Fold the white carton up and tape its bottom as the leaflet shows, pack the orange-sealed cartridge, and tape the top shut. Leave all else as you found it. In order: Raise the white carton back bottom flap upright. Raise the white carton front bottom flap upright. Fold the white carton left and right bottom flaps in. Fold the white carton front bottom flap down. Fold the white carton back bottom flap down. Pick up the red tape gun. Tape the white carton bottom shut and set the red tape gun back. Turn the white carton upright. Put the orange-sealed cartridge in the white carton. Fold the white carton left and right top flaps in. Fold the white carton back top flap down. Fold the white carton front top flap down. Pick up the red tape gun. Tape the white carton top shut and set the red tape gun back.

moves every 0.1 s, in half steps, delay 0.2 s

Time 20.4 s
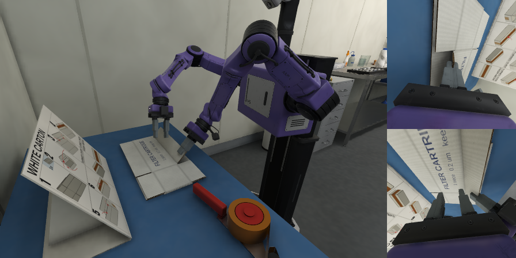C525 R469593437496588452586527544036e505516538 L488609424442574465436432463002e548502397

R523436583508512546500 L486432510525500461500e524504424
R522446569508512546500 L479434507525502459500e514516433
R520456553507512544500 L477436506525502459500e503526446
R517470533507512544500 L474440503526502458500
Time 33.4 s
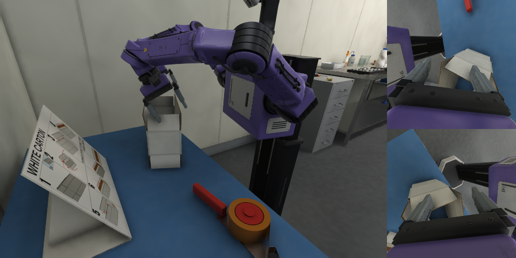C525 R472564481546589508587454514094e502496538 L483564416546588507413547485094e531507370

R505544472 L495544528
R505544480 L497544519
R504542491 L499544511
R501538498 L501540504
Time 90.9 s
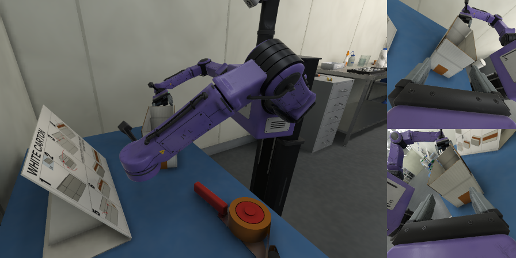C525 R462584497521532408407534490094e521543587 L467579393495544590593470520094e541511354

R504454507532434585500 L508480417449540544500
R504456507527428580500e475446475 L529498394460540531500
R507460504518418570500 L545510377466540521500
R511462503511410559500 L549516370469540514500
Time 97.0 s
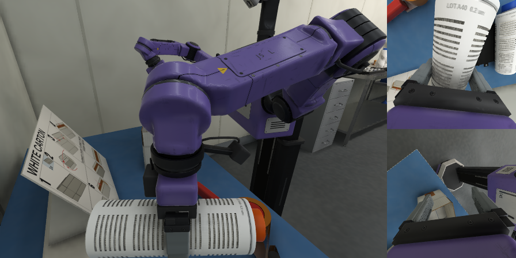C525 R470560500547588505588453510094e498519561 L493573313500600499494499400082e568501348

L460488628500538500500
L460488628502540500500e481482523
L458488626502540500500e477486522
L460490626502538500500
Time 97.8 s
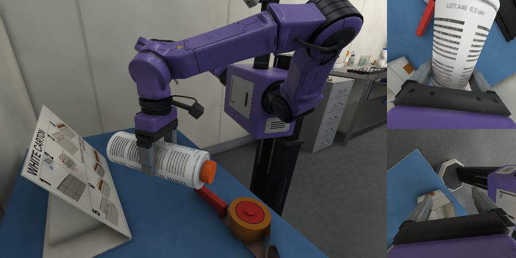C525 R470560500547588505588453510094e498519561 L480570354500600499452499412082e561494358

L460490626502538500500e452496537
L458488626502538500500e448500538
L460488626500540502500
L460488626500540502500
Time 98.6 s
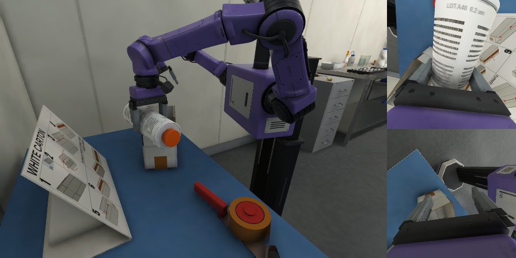C525 R470560500547588505588453510094e498519561 L466566398500600499418499443082e543493375

L460490626500538502500
L460490626500538502500
L462490625500538502500e446534572
L469490619502536501500
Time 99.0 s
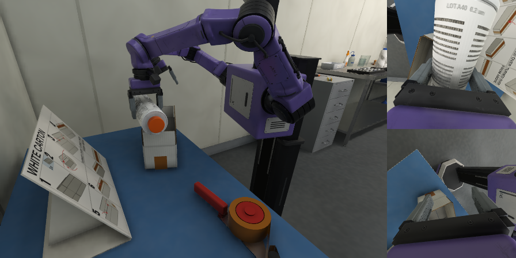C525 R470560500547588505588453510094e498519561 L459565420500600499407500464082e533496387

L489494602502530501500
L512498579502522501500
L542504553500514502500
L561506530
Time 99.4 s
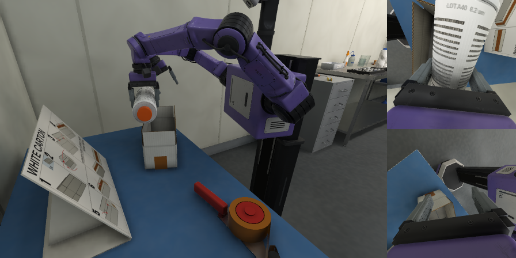C525 R470561500547588505588453510094e498519561 L454564440500600500401500484082e527500398

L561506513
L547504505
L527502501
hold
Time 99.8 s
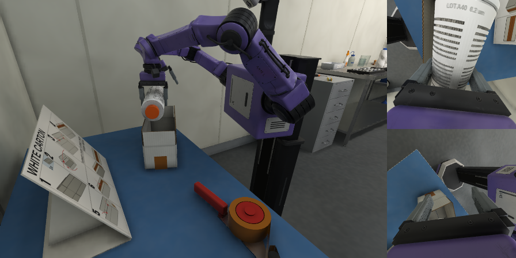C525 R470560500547588505588453510094e498519561 L465565446499600500401499488082e532495396

hold
hold
hold
L502510501
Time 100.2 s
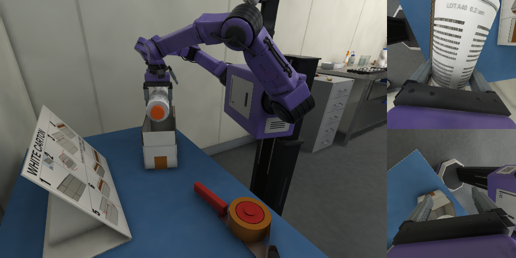C525 R470561500547588505588453510094e498519561 L466566446499600500401499488082e532495396

L502524501
L504546501
L502558501
L502566500
L502568500e479522497
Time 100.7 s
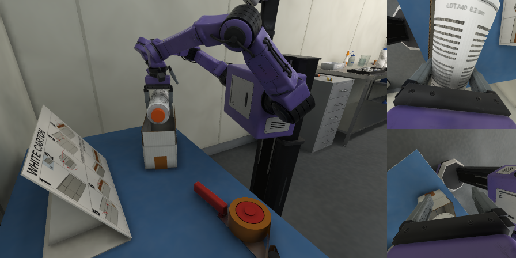C525 R470561500547588505588453510094e498519561 L466571446499600500401499488082e531496396

L502568500
L502568500
L500568500
L502568500
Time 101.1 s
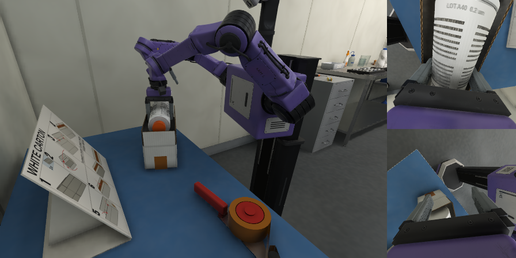C525 R470561500547588505588453510094e498520561 L466584446499600500401499488082e527500396

L502568500
L502566500
L500564500
L502560500
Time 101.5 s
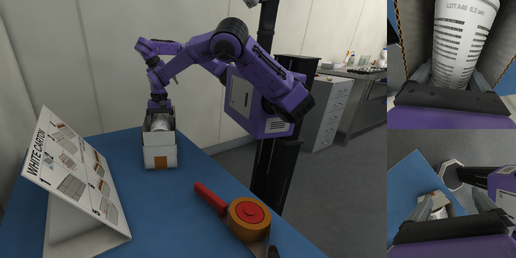C525 R470561500547588505588453510094e498520561 L467596446499600500401499488082e524504397

L500550500
L502540500
L502530500
L502520501
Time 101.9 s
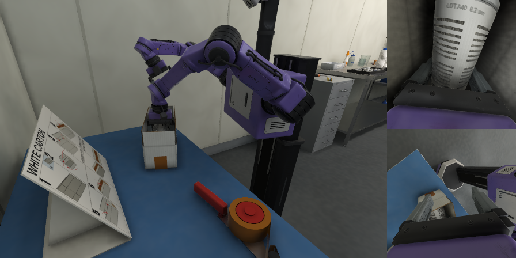C525 R470561500547588505588453510094e498520561 L466607446499600500401499488082e521508399

L502512500
L500506500500500500510
L500502500500500500506
L500498500
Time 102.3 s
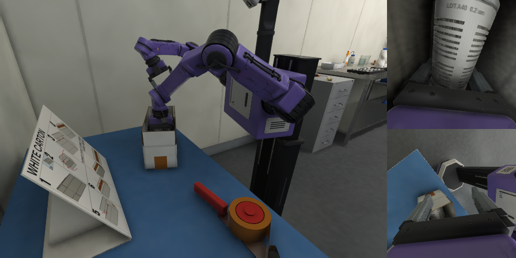C525 R470561500547588505588453510094e498519561 L467611446499600500401499488087e520510400

hold
L500500500
hold
hold
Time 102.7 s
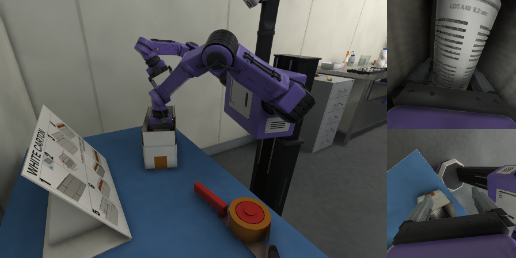C525 R470561500547588505588453510094e498520561 L467611446499600500401499488088e520510400

hold
hold
L500488498
L500474500
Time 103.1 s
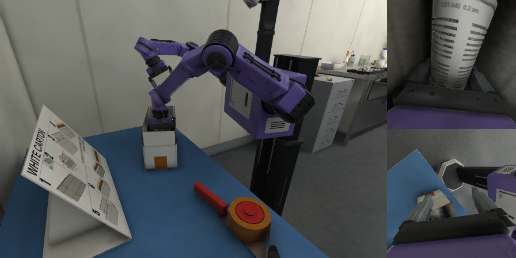C525 R470560500547588505588453510094e498520561 L467611446499600500401499488088e520510400

L500448500
L502430500e518474483
L500412500
L500404500
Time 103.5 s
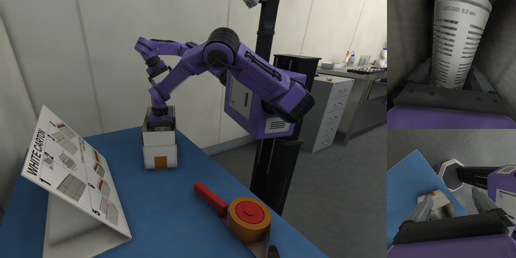C525 R470561500547588505588453510094e498520561 L467606446499600500401499488088e522506398

L500398500
L501398498500500498500
L503402487500500494500
L507410469501500487506
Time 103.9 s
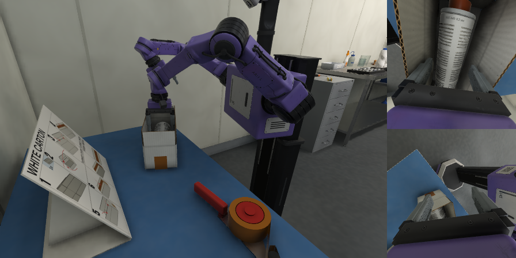C525 R470561500547588505588453510094e498519561 L467589446499600500401499488088e527500396

R500502494 L513420445503500479500
R501506489 L519432421503500470500
R503512479 L527448402504500466500
R503516470 L532464393505500462500
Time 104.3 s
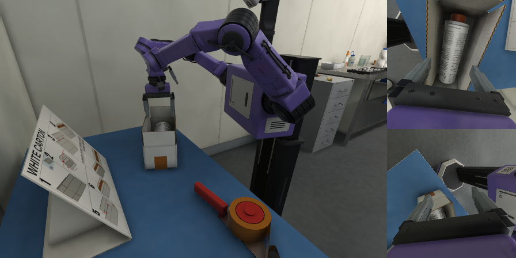C525 R470561500547588505588453510094e498520561 L468573440507600501401507488094e531497391

R504518466 L539478387505500462500
R503518464 L543488384503500462500e507516438
R505516472 L542494388504500466500
R503512479499500502500 L538496399503500470500
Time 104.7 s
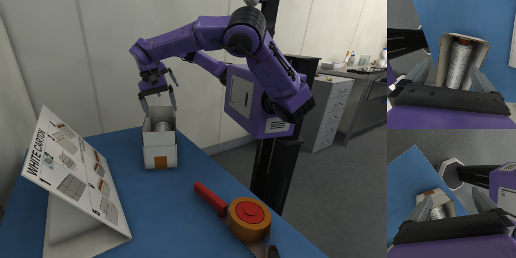C525 R471564494547588505588453510094e495520558 L475566419531595504406531489094e532499380

R501506489 L530500422502500477500
L522500449500500484500
L512500474499500490500
hold
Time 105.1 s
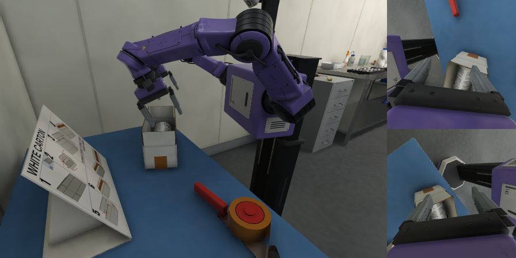C525 R471565491546589505588454510094e494521557 L480565404544589506411545490094e534501373

hold
hold
R501514496 L500516502
R502532491500502500500 L498532507
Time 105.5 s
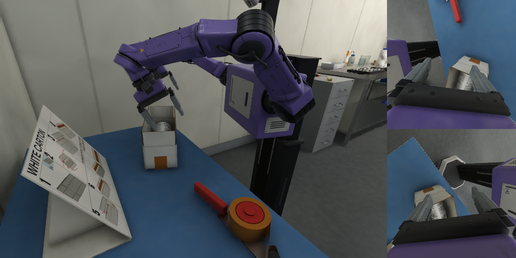C525 R471565491546589505588454510094e494521557 L481565403546589506412546490094e534501373

R504550483e484530496 L496552516500502500500
R504558474e481534490 L494558524
R505548464 L494550534
R506534459 L494534541
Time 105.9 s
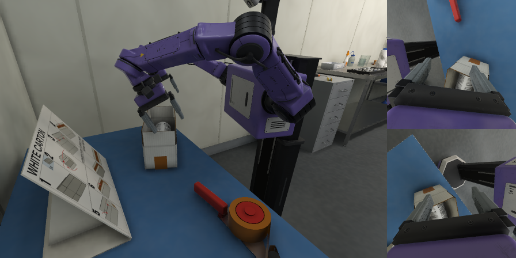C525 R471571489546589505588454510094e492525556 L481571404546588505412547490094e531503373

R506524459 L496524540
R505524462 L497524538
R503532470 L497532530
R503540479 L497540521
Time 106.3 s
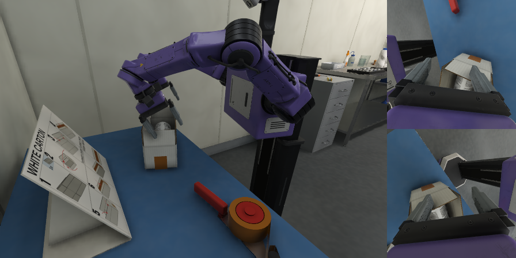C525 R472577483546589505588454509094e489527552 L480578411546589505412546490094e528506377

R502544491 L499542511
R502542500 L500542502
R500538506e495526505 L501536496
R498530507 L500530492
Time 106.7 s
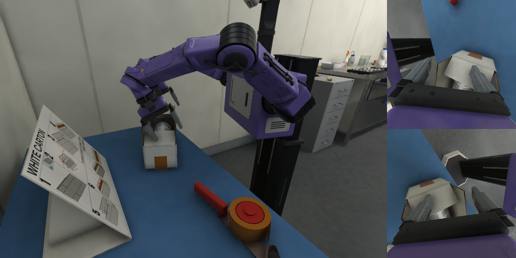C525 R473583479545589504589455510093e487530551 L479583414545589505412546490093e526508378

R493522506 L496522491
R489516505503502497495 L491516490497500497495
R484518504 L487516491
R482518503503502497490 L483518490497498497485
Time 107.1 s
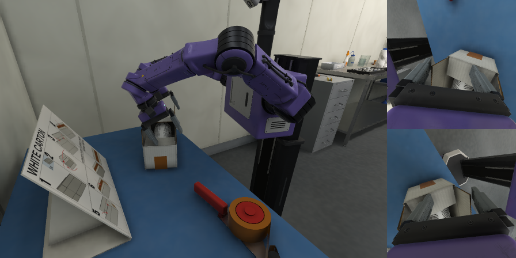C525 R472587480545589503589455511089e487532551 L479587414545589506411545492093e525509377

R478520504 L481520490
R480520503504502499489 L482520492498498499488
R476522502 L477522491
R478526502504500499488 L477526491498500499489
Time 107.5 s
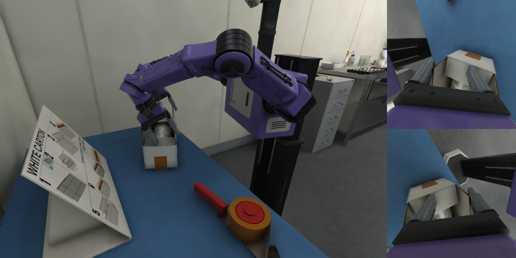C525 R471587480546589503588454510066e486532550 L477587414546589506412546491066e523511379

R476526502 L477526491
R478528502502500501487 L479528491498500500488
R473530501 L475530490
R472522497500500502489 L474526494499500502488
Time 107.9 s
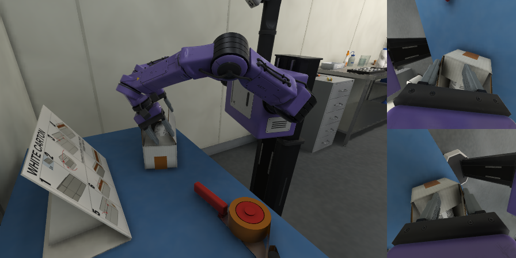C525 R469588480547588504588453510043e485533548 L476588414547588506412547491045e521514380

R477522500 L478522495
R482520501502500501488 L481520497499498502489
R482520501
R485518500502500501493 L484516496498500500493
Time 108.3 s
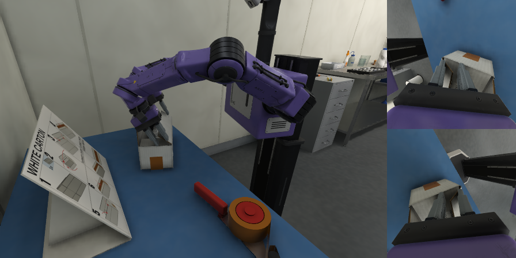C525 R466590479547588504588453509021e484534547 L473590413546588505412547491021e520515381

hold
L487518497499500502500
hold
hold
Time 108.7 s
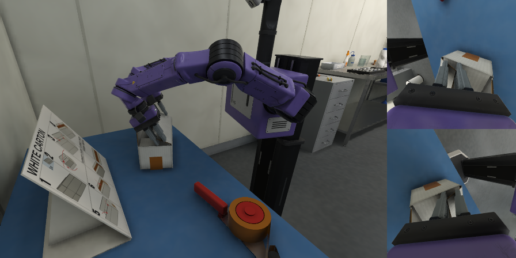C525 R465590479548588504587452509020e484534546 L472590413548588505413548491020e519516382

R488514501501500506508 L489512497499498504508
R490508502 L491506496
R494494501 L495494497
R503478503 L500482498
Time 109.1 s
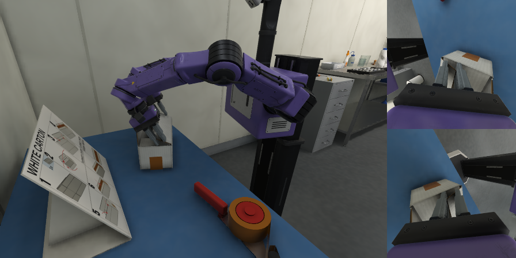C525 R465590479548588505587452509020e484533546 L472590413548588506413548491020e519516382

R513458503e510482516 L504476499e512482489
R526442504 L506478500
R527428499499500502500 L504486499
R520436497
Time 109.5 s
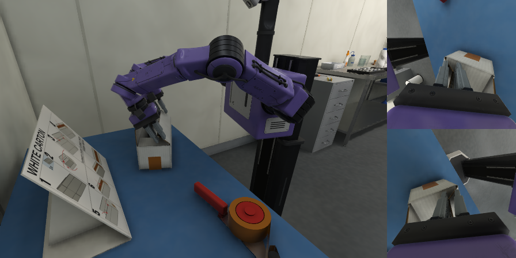C525 R467584480546589505588454509018e486530548 L472587413547588505412547491018e521513380

R509458496
hold
R500498500
hold
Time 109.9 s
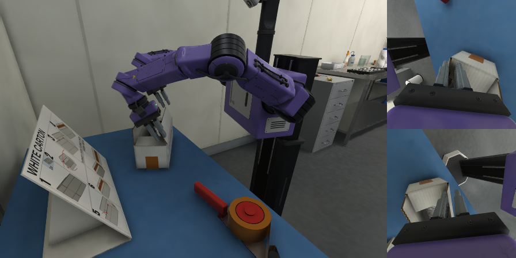C525 R469576479545589504589455509018e488526549 L473586413546588505412547490018e521513380

R500500500 L500500500
R498494499
R493486498500500502482
R478480485501502510500
R460478465499504521500 L498500500
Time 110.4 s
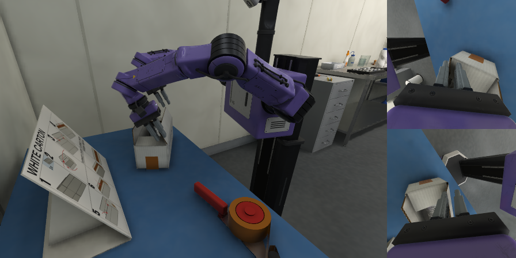C525 R469575479545589504589454509017e488525548 L473586413546588505412547490018e522512380

R441484437498506532500 L494500500500502500500
R426492412496508542500e478496431 L487502499500504500500
R416500398498508548500e478502423 L479502499500506500500
R413502394496508550500 L471502501500508500500
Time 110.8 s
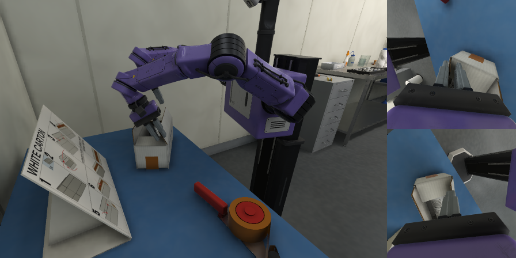C525 R460572470530595503595469507000e486522541 L472586413547588505412547491018e521513381

R423502408497508544500 L469502502500510500500
R441500430496506534500 L470502504500510500500
R464500457497504521500 L474502503500508500500
R482500480 L480502501498506500500
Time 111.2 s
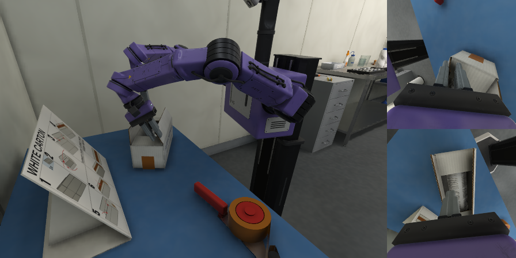C525 R447572454505600501600495502000e483522527 L467586413547588503412547496018e518517385

L488502501
R498500499499500502500 L494502501500502500500
hold
hold
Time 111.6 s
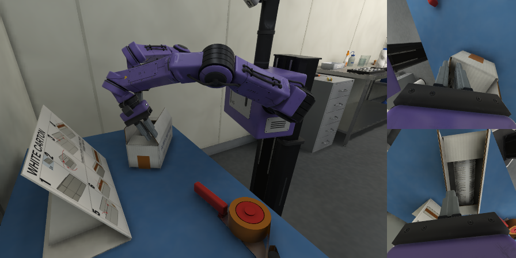C525 R445572451501600500600499502000e483522525 L464586413547588501412547498018e516519387

L498502500500500500482
R500490502 L500502500500502500500
R503478503 L502502500498504500500
R513468517500498492500 L504504499498506500500
